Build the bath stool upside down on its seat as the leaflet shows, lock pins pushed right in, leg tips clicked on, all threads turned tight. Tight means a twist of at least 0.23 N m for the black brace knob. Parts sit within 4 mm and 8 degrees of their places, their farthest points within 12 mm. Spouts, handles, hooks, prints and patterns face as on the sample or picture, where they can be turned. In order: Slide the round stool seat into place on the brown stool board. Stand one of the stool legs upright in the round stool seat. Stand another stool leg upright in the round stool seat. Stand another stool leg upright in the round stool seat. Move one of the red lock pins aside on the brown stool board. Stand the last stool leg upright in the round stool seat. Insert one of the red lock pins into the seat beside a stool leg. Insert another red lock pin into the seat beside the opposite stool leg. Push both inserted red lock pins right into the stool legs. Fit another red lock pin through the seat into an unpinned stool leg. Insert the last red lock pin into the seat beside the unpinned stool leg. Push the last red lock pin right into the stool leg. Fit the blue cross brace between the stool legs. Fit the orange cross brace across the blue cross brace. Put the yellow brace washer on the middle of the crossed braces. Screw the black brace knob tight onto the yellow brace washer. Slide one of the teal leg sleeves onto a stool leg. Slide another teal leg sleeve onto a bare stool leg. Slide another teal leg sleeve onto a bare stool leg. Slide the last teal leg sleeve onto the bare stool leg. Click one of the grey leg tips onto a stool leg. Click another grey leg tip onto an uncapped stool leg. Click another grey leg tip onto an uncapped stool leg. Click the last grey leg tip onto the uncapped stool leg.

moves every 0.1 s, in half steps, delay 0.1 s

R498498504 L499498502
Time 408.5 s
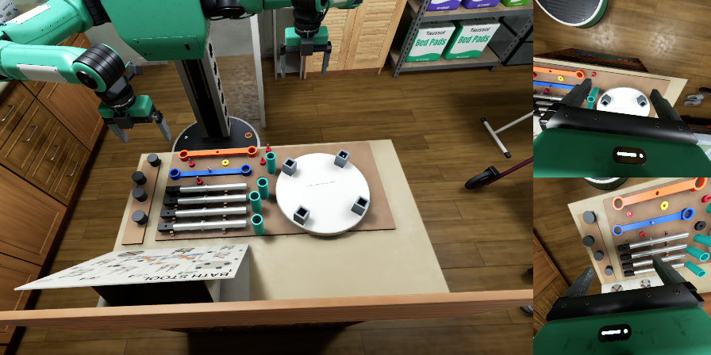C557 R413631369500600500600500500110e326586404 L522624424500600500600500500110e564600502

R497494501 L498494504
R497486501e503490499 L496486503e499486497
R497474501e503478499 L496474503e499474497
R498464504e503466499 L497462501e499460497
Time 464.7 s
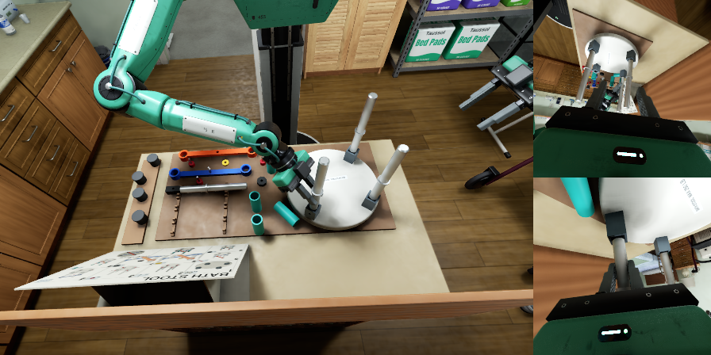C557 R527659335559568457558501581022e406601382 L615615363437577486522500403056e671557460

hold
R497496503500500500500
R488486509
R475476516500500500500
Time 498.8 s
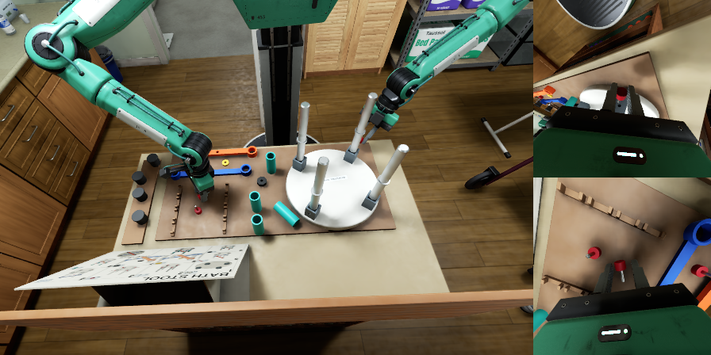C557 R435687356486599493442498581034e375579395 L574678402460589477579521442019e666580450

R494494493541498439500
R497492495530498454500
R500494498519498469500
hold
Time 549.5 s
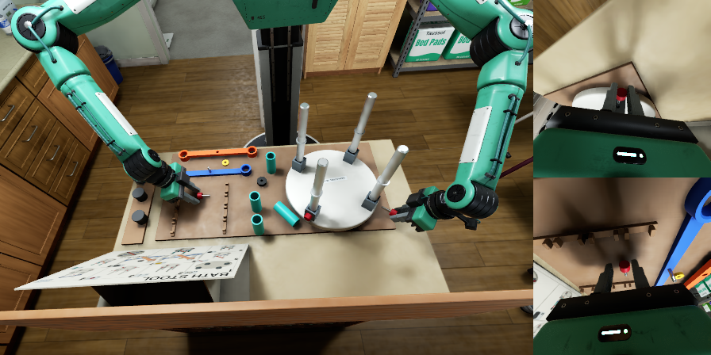C557 R433687355541591504490500599035e364577409 L586678331466591525442500419018e631588397

hold
hold
R499500504500504500500
R498504507502508500500
R498508509
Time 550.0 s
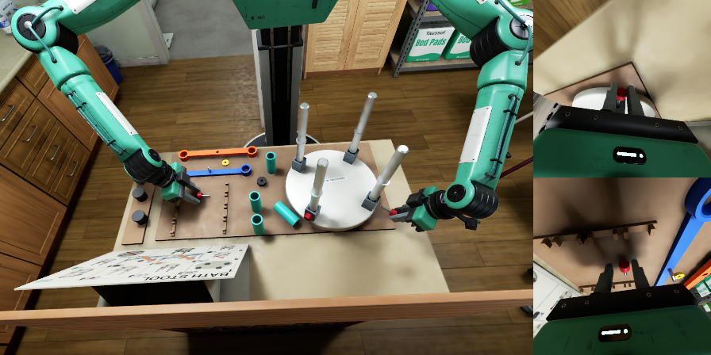C557 R433687355541591503491500600035e364577409 L586678331466591525442500419018e631588397

R498508507500504500500
hold
hold
hold
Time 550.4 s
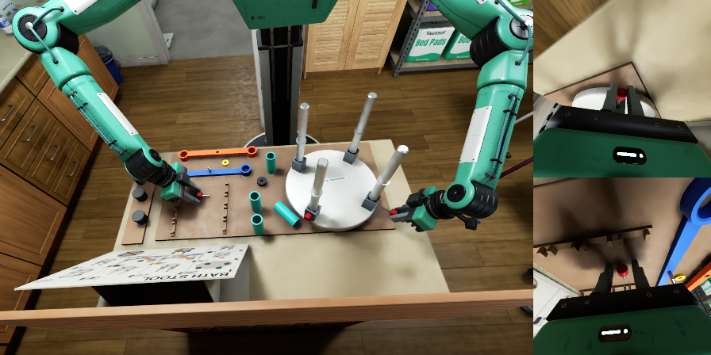C557 R433688356541591503494500600035e364577409 L586678331466591525442500419018e631588397

hold
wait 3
R500498502500500500465
hold
hold
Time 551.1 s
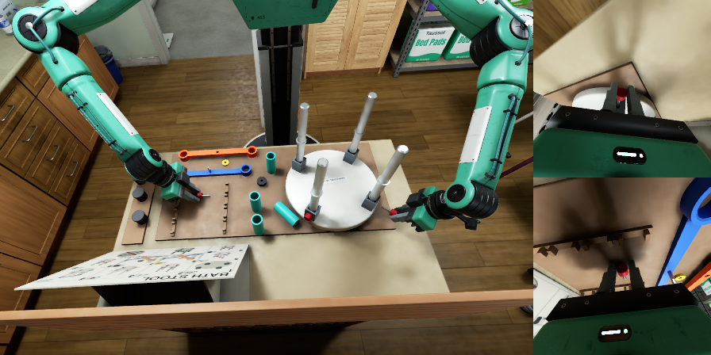C557 R433688356541591503494500600020e364577409 L586678331466591525442500419018e631588397

hold
R502490501
R502474501
R515450501498504500500
R537424499498508500500e490464500
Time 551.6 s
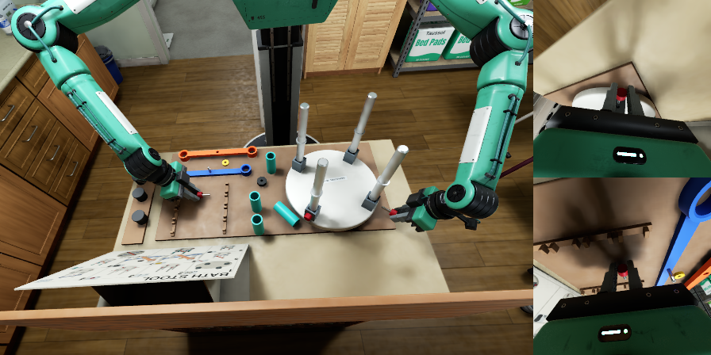C557 R433686356541591503494500600019e363576410 L586678331466591525442500419018e631588397

R565408498496514501500
R592404496494520501500
R606414505494524501500
R613424518492526502500
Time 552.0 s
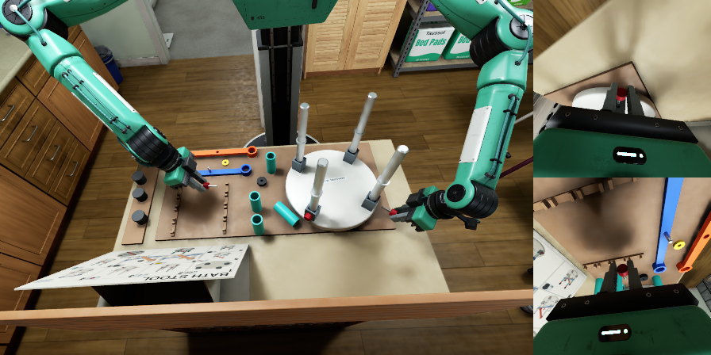C557 R445669355540592496504503600019e362570409 L586678331466591525442500419018e631588397

R615440540492528502500
R614458561492528502500
R608480581492526502500
R602492590492526502500
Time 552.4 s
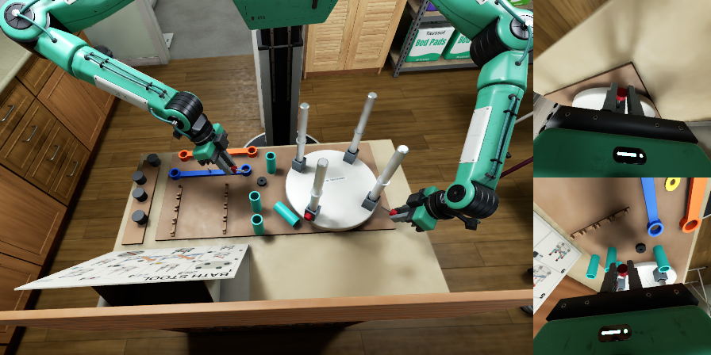C557 R469656362536592483523509597019e367572402 L586678331466591525442500419018e631588397

R597498594494526501500e571578452
R597498592494526499500e590586449
R588506583492524502500
R571522569492522502500
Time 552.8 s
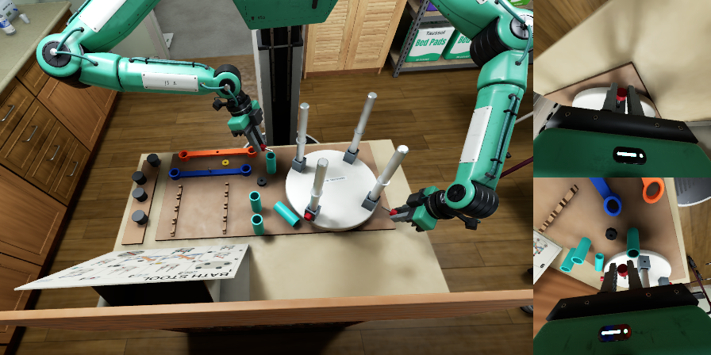C557 R490655381531591471541515590019e382588392 L586678331466591525442500419018e631588397

R546544546494520501500
R522568523496518501500
R506572507496512501500e522540515
R500556500498508500500
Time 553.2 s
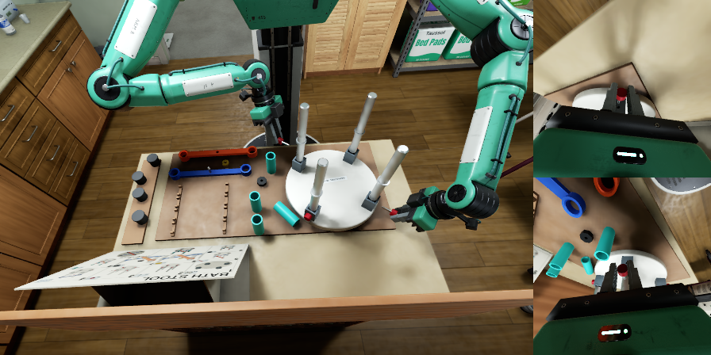C557 R501664391525590463553519582019e397606391 L586678331466591525442500419018e631588397

R501538498498504500500
R503530497
R503526497
R501522498
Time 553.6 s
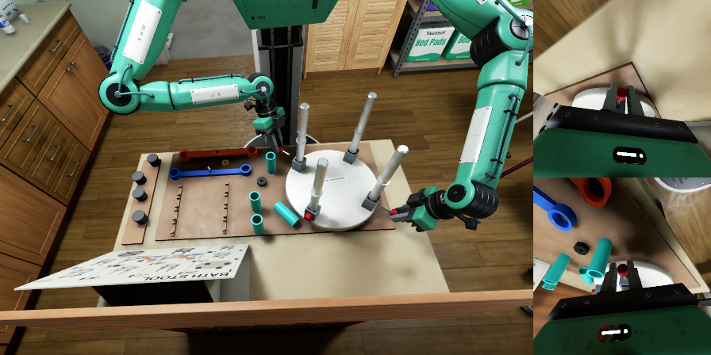C557 R502674391523589461556521580019e400610393 L586678331466591525442500419018e631588397

R502514500
R502506501
R500502502
hold
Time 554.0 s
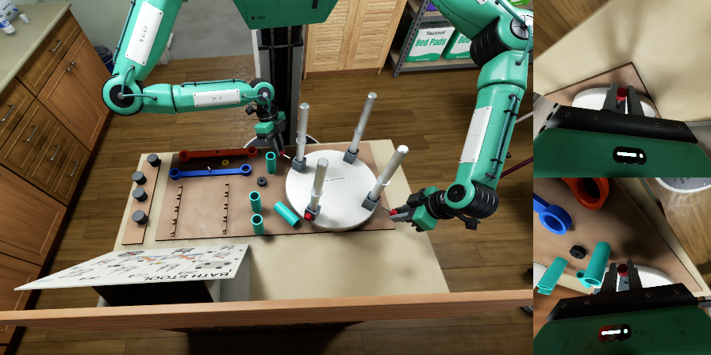C557 R503678390523589461556521580019e400611394 L586678331466591525442500419018e631588397

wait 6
R498498500
hold
R499498502
hold
hold
R502500500500502500500 L493496506498498499500
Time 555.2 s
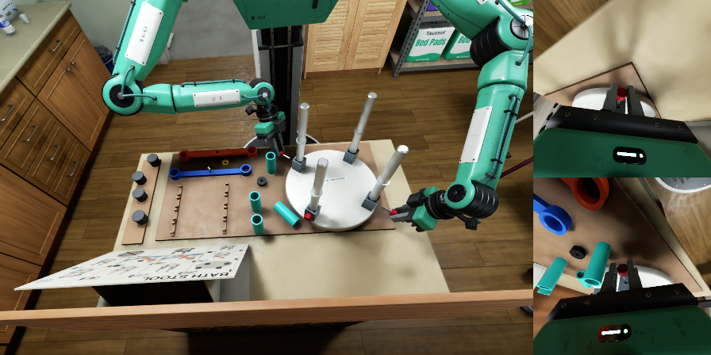C557 R503678390523589461556521580019e400611394 L586678331466591525442500419018e631588397

R507500496 L488494509498496499500
R511498493 L484494512500496500500
R514498490498500499500 L484494512500496500500
R514498490 L482496513
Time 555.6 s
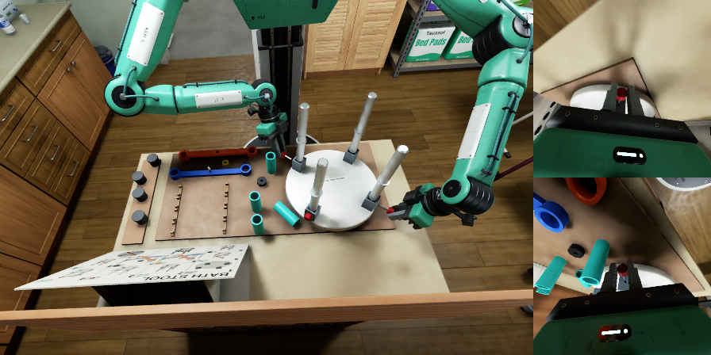C557 R504678389523589461557521580019e401612393 L583678332465591523444500417018e632588398

R512498491 L484498512500498500500
R513498493 L486498512
R511500493 L486498510
R513500493500500498500 L484498510
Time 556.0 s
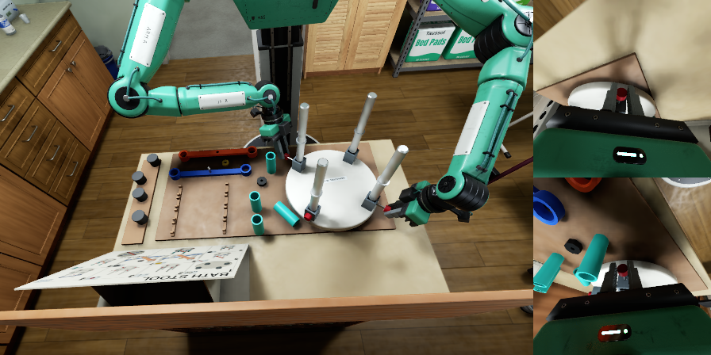C557 R506678387522589460557521579019e404613392 L582677333466591522445500416019e633587399

R514500490e512496489
hold
R512498491
hold
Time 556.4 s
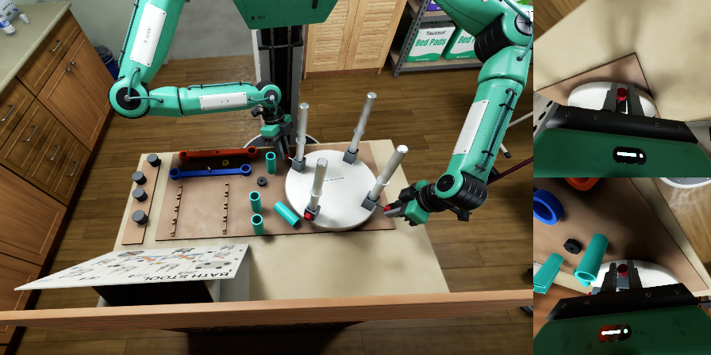C557 R507678387521590461558521579019e405612391 L582677333467592522445500416018e634587399

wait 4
R518498487 L482500513
R523498484 L479500515
R526498481 L475500516
R528496479497500495500 L468500522
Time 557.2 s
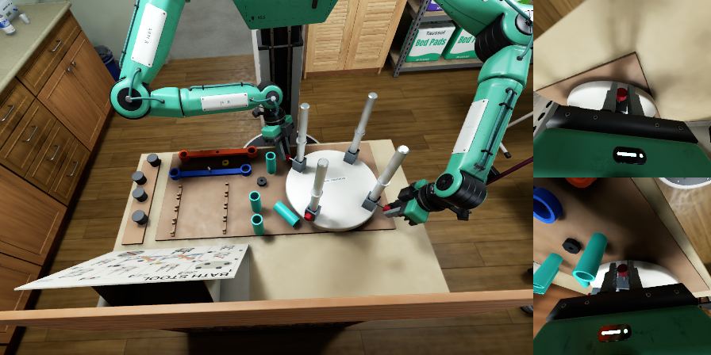C557 R508678386521590462558521579019e406612391 L581677334467592521446500416019e634587399

R524496482 L468500522
L470502520
R518494487
L475500516
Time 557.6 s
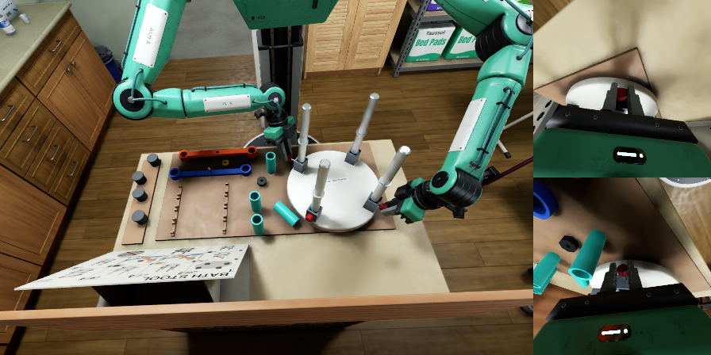C557 R509679385520590462558520579019e408613390 L579677335467592521445500416019e634587400

hold
hold
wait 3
R521494485 L477500516
R526494481 L476500518
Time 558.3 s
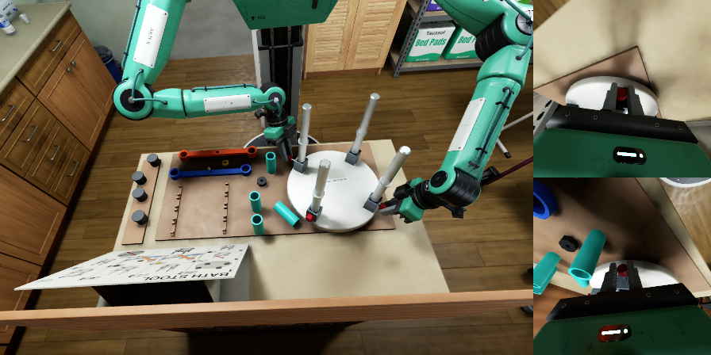C557 R509679385520590462558520579019e408613390 L579677335467592521445500416018e634587400

R531494476 L470500522e492500494
R537492474 L465502525e490504492
R542492471 L459502527
R542492471 L458502529
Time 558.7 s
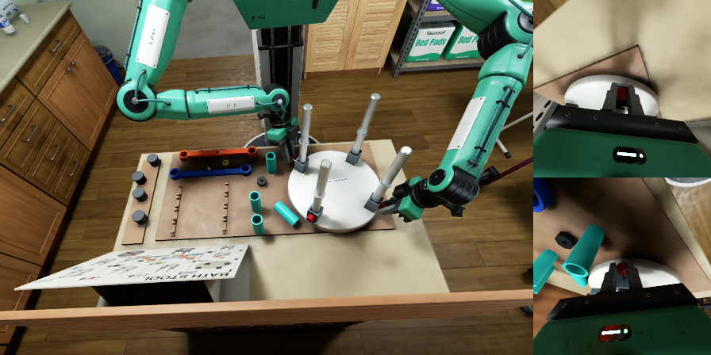C557 R512679384519591462558520579020e410613389 L579677336468592520446500416019e635586399

R538492472 L458500529506504507500
R533492475 L460500528
R528492481
hold
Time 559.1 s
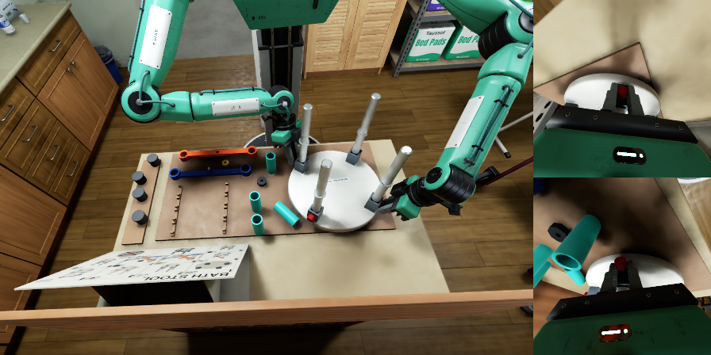C557 R515679382519591463558520579019e413613388 L578677337469593520445500416019e635586400

R518492487 L469500518
R509492496 L478500512
R499492502 L487500505
R491492506 L496500499
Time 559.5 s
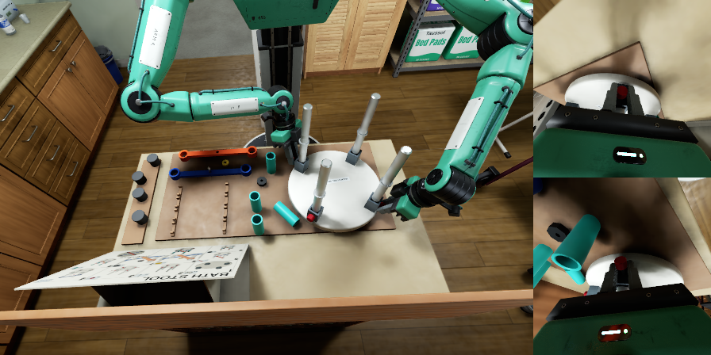C557 R515679382521590461558520579019e413614388 L578677337467592522444500417018e635586399

R491494506 L501500498
hold
R493496506 L503498497
hold
R493496506500502500512 L503498497498500499500
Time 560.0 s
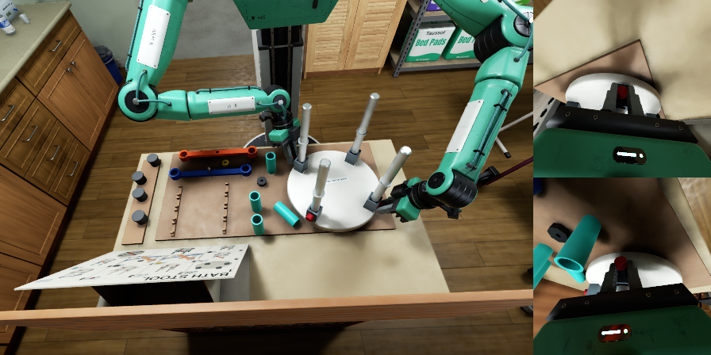C557 R514678382523589460558520579019e410614389 L577678337465591524444500417018e633588399

hold
hold
hold
R499500502
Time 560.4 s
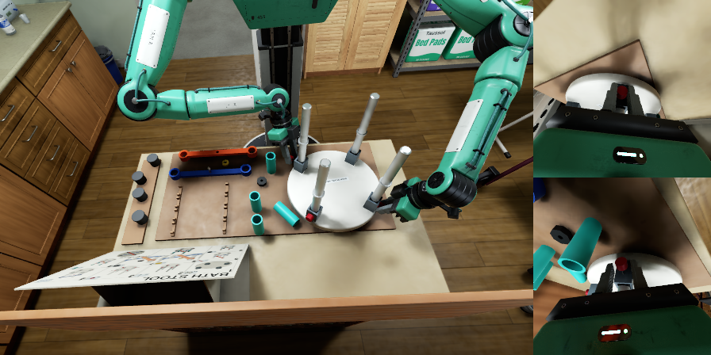C557 R513678383523589460559520578031e410614390 L577678337465591523444500417018e633588399

R493504506500498500500e497494497
R488506509
R484506510
R486506510
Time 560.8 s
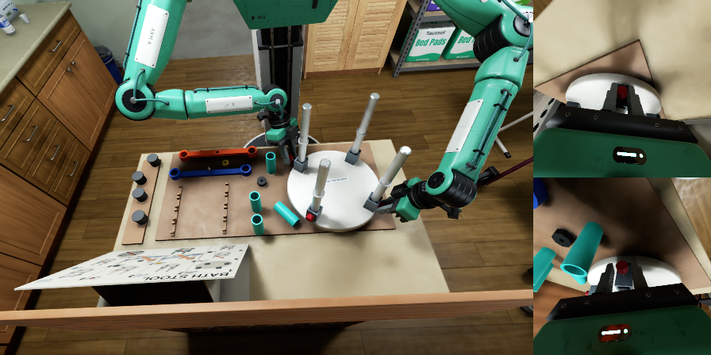C557 R512679384523589460558520579031e409613390 L577678337465591524444500417018e633588399

R491504506
hold
R499500502
hold
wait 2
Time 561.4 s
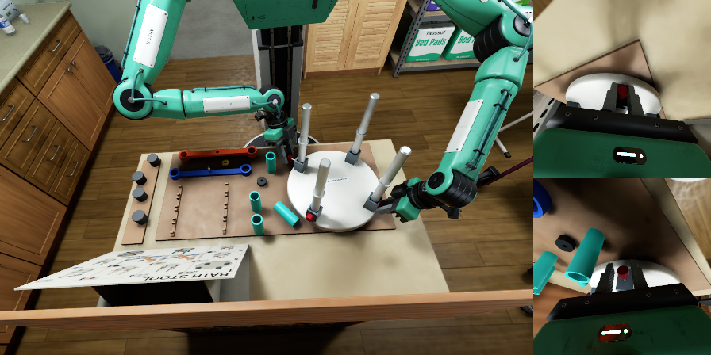C557 R510680385523589460558520579031e407613391 L577678337465591524444500417018e633588399

hold
R500498502500500502469
hold
hold
hold
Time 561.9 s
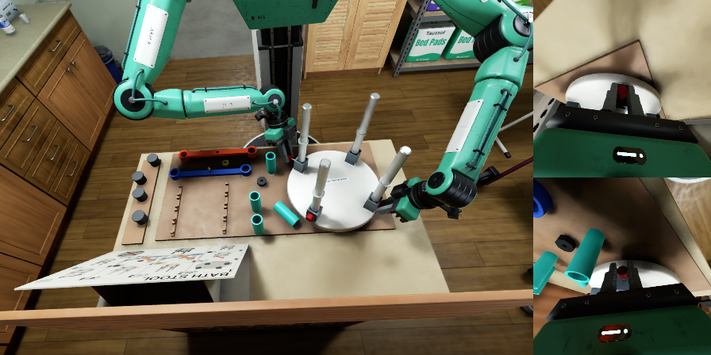C557 R510680385522589460558520579019e407613391 L577678337465591524444500417018e633588399

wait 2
R502496500 L502498500
R504492499 L500498500
R509492496 L497498503
R516492490 L493498506
R519492487497498497500 L490498509
R519492487 L484498512
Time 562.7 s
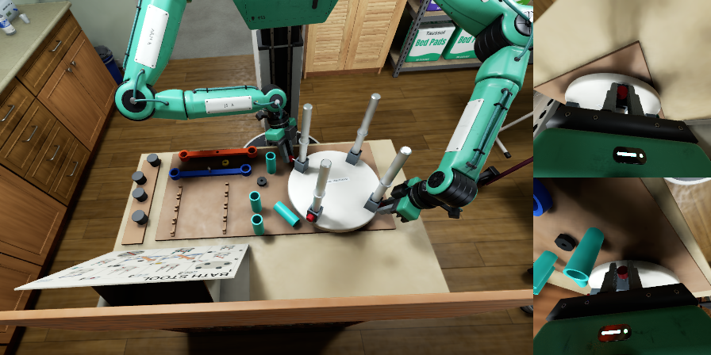C557 R511680384521590461558520579019e409613390 L578678336466591522444500417018e634587399

R519492487
R519492487
hold
hold
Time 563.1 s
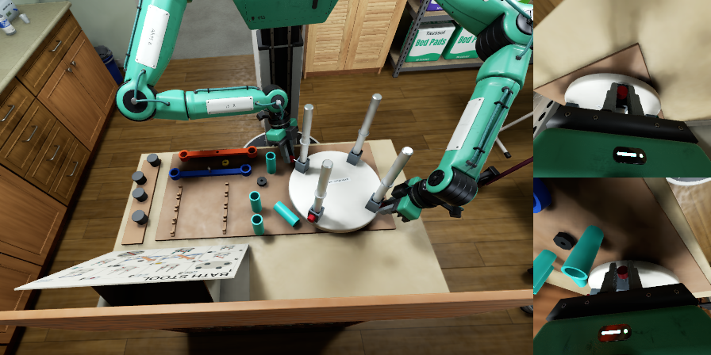C557 R511680384521590462557520579019e409613389 L578677336468592521444500417018e634587399

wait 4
R514492490 L484500510
R510492491 L487500507
R505490497 L493500504
R500490500 L496500501
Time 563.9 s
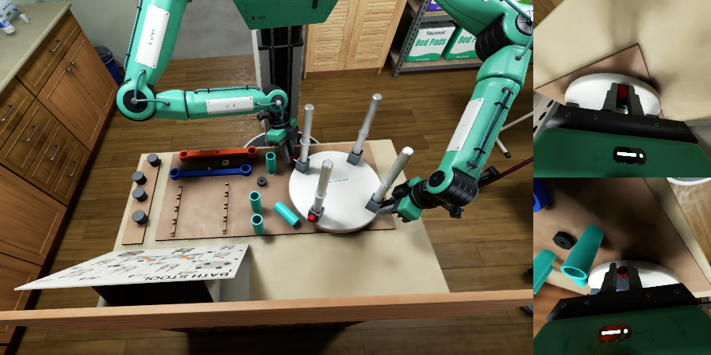C557 R511680384521590462557520579019e409613389 L578677336467592522444500417018e634587399

R497492503 L498500500
R493494506
R493494506
hold
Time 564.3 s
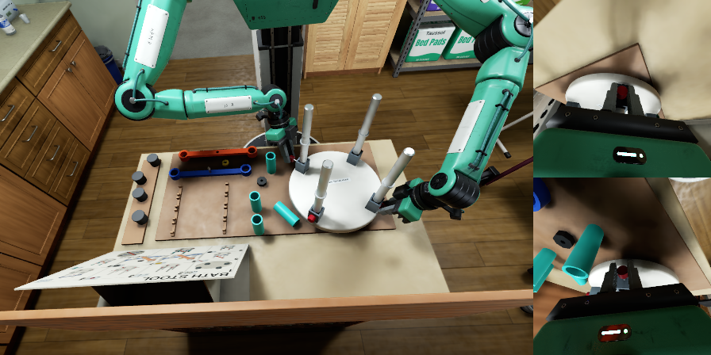C557 R511679384523589461557521579019e408613390 L578678336465591523444500417018e634588399

L500498500
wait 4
R497494503 L499498502
R500494502 L495498503
R506494499 L491498506
R511494493 L488498509
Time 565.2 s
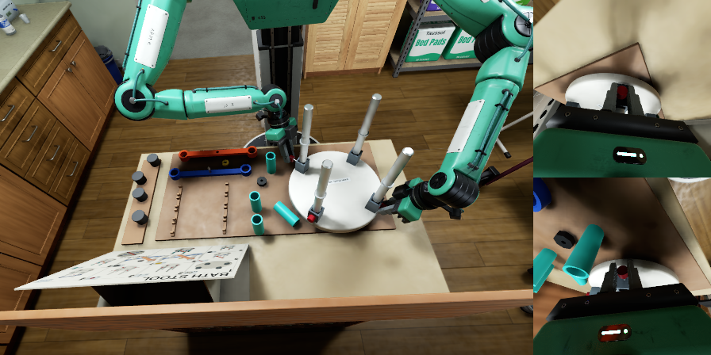C557 R511679384522589461557521579019e408613390 L578678336466591523444500417018e634588399

R516494490 L482498513
R519494487 L479498515
R523494484e518496487 L475500516
R525494484 L474500519
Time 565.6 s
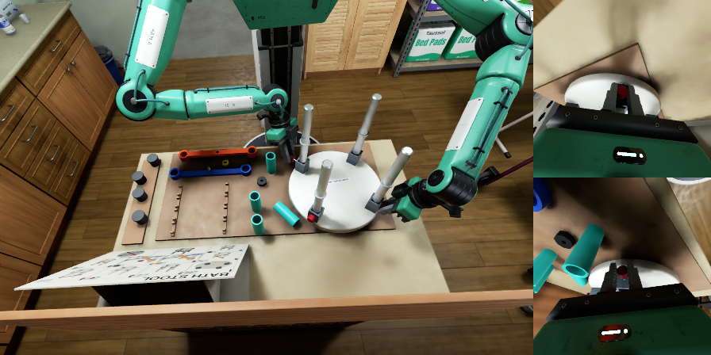C557 R511679384521590462558520579019e409614390 L578677336468592521444499417018e634587400

R521494485
hold
hold
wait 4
R519494487 L474500519
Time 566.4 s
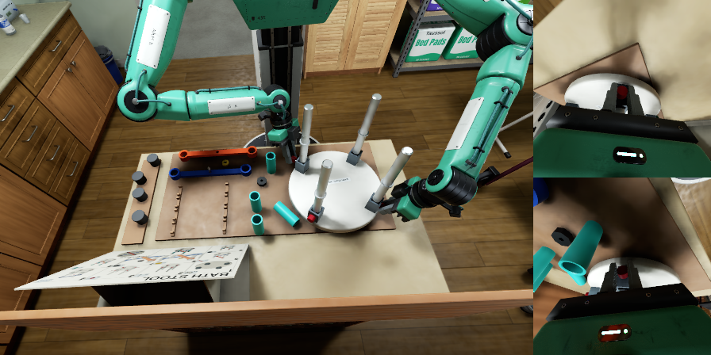C557 R513679383521590462557520579019e411613388 L578677336468592521444499417018e635587400

R523494484 L472500519
R526494481 L470500520
R528494479 L468500522
R528494481
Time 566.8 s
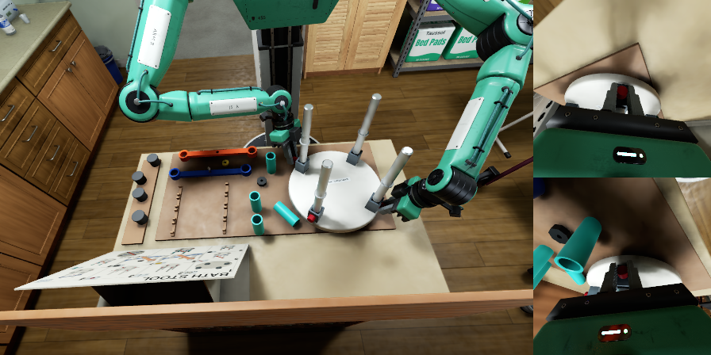C557 R514679382521590462557521579019e412613388 L578677336468592521444499417018e635587400

R526494481 L468500520
R528494481 L466500521
L468500520
R519496487 L471500517e488504493
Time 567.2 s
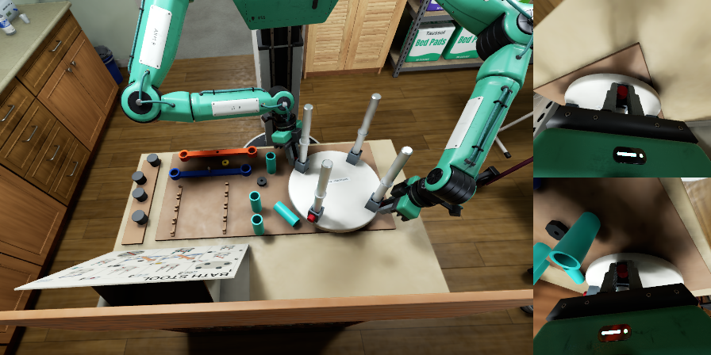C557 R515679381520590462557521579019e413613387 L578677336468593521444499417018e635587400

R514496490 L479500513
R507496494 L487500505
R500496500 L496500501
R499498502 L498500499
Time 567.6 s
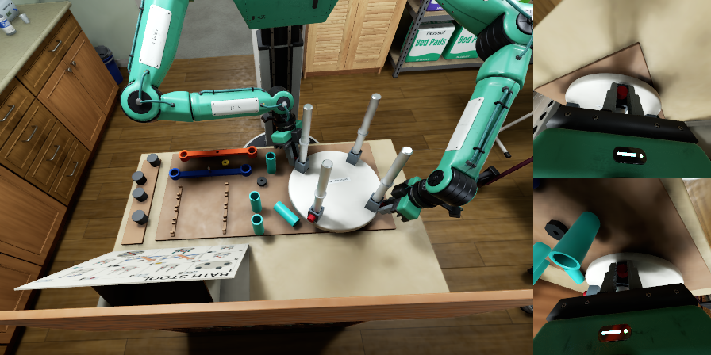C557 R515679381521590461557521579019e413613388 L578677336467592522444500417018e634586399

L500498498
hold
hold
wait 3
R499498502500500500521 L500498498500498500514
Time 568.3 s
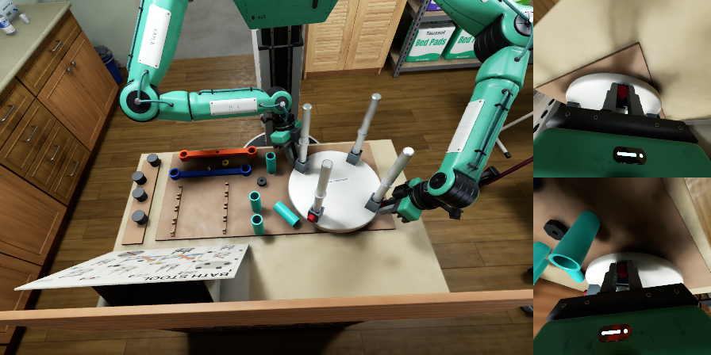C557 R515679381523589460558521579019e412613388 L578678336466591524444500417018e633587399

hold
hold
hold
R495490503 L502488501
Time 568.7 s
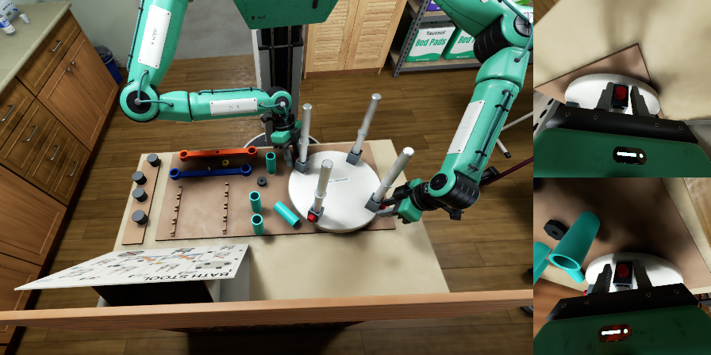C557 R515679381523589460558521579040e412614388 L578678336465591523444500417032e633587399

R491478506 L508472498
R480460503 L521446501499494502500
R463444491500498502500e463458484 L538422513499484504500e553460532
R442432473503494505500e444434481 L555402530502470508500e578450557
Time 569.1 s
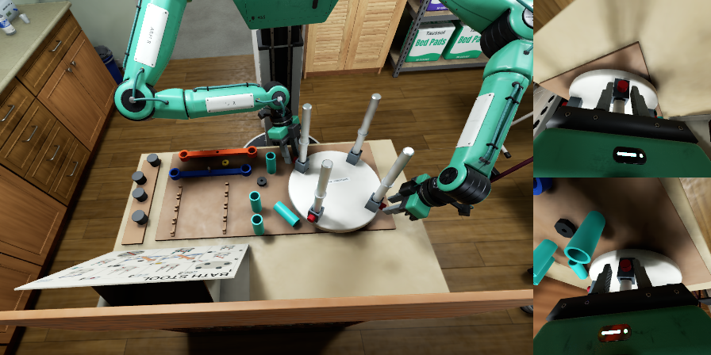C557 R512673381523589461557520579040e410612388 L581670336464591522447499415032e636585400

R422430451504492509500e426416485 L563394546503460514500e588448583
R402440446507488513500e415406496 L569390555504456516500
R384456456511484518500e410404510 L570388557504456516500
R371480478516478525500e415414523 L570388557504454516500
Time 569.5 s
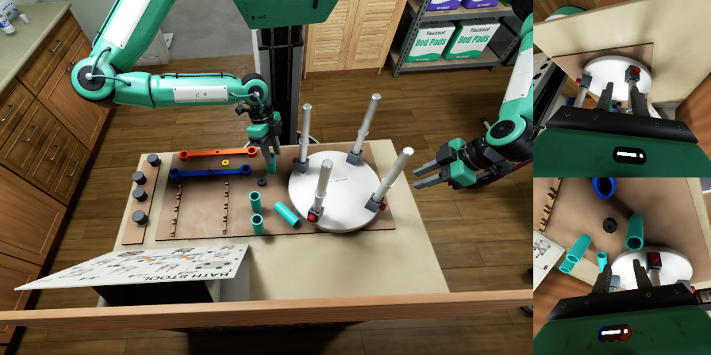C557 R495660371518592466550521584040e395596386 L595648345451587511473497404032e655573418

R364506500520472530500e426430533 L570388557504454516500
R363526519521468534500e437446536 L569392555504456516500
R361536528521468536500e449456535 L566398552503458514500
R363540529522468538500 L555416540503466512500
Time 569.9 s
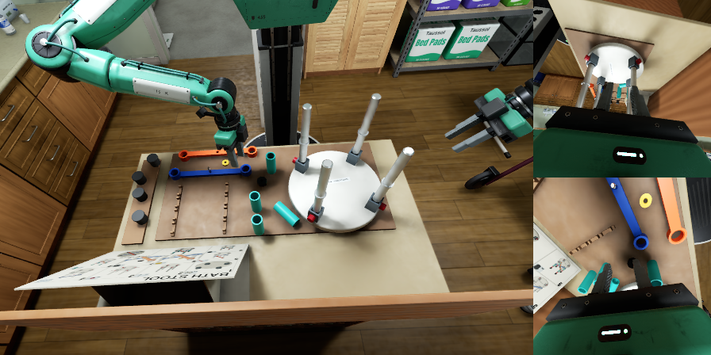C557 R466662372503598482527517595040e378580392 L610625357441581494507498400032e668562444

R363542529522466538500 L537442526502478508500
R375542527521468534500 L518468514501488506500
R396544521517474529500 L507488504
R430542515511484520500 L500496502
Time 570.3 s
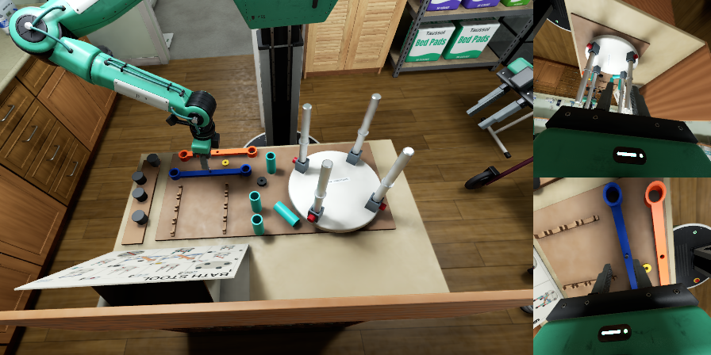C557 R439671378480598495501505600040e370574400 L617615362438577486522500402032e671557458

R465538509507492511500
R490526502e510508489
R499514502e508502490
hold
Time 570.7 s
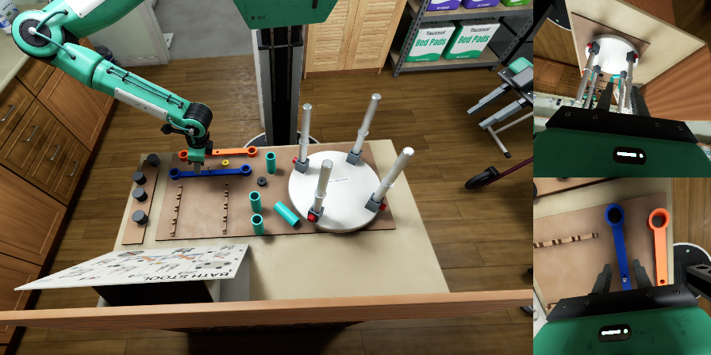C557 R432678379474596498495500600040e370576400 L617615362438577486522500402032e671557459

hold
hold
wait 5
L497498503
hold
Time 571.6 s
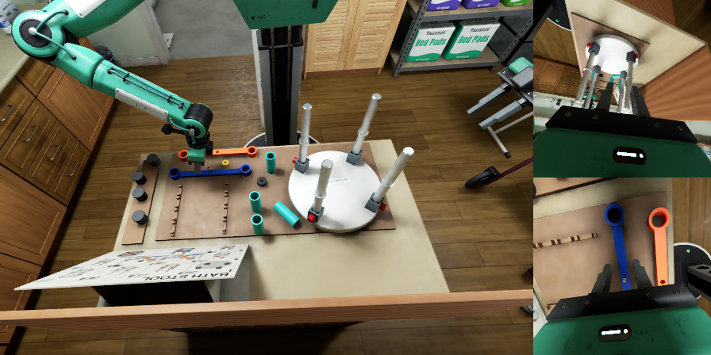C557 R432678379474596498495501600040e370576400 L617615362438577486522500402032e671557459

hold
hold
R500510502
R500522500
R498534500
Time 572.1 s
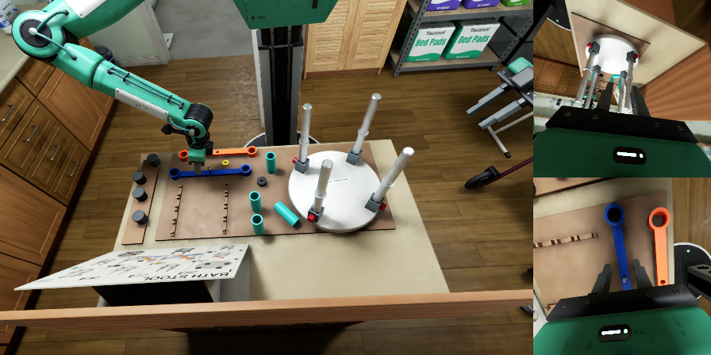C557 R432679379474596498495501600040e370576400 L617615362438577486522500402032e671557459

R498540500
R499536502
R499528502500502500500
R499514502
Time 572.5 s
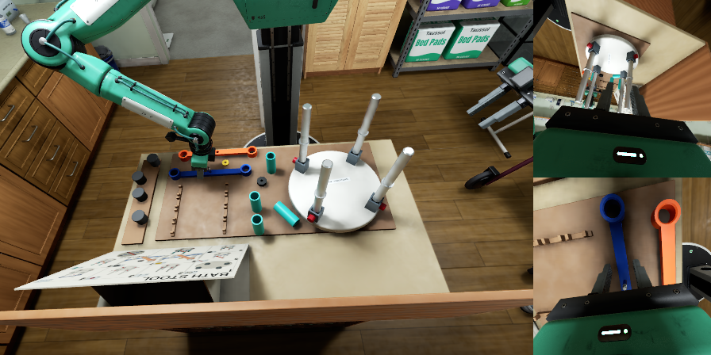C557 R433687379474596498495501600040e373580399 L617615362438577486522500402032e671557459

hold
hold
R498500500498500500476
hold
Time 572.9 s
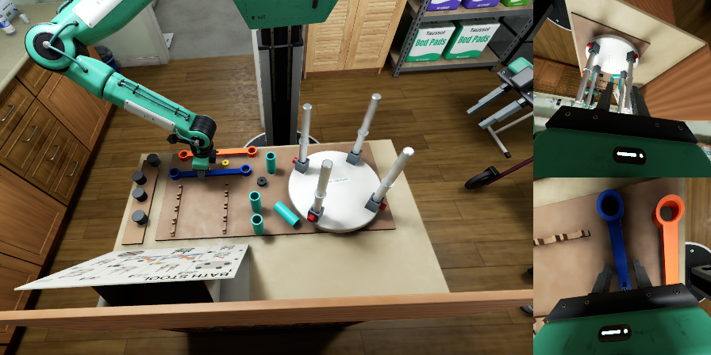C557 R432689379473596498496501600040e373581398 L617615362438577486522500402032e671557459

hold
hold
R500496502
R500484502500500500495
R500466500500498500500
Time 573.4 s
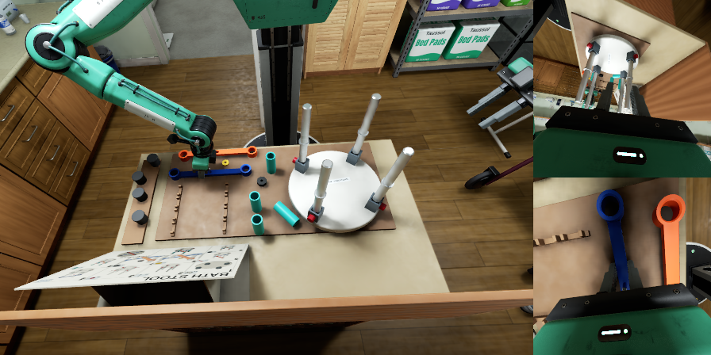C557 R432689379473596498496501600020e373581398 L617615362438577486522500402032e671557459

R507436494500496500500
R518408487500492500500e488456495
R530388478500486500500e498450484
R540380472500480500500e505450478
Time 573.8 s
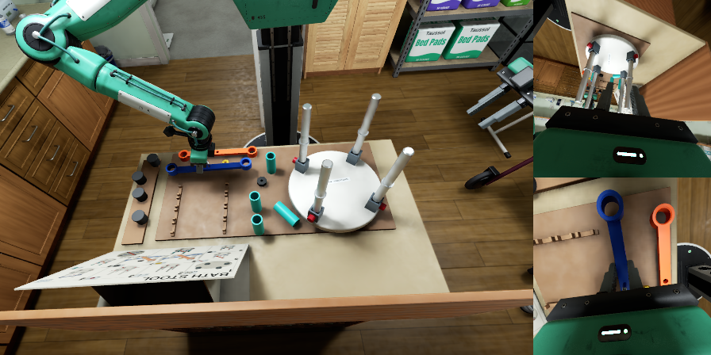C557 R434676377473596497493501600020e371576399 L617615362438577486522500402032e671557459

R546378468500478500500e512450472
R545378466500478500500
R543380467500478500500
R545378466500478500500
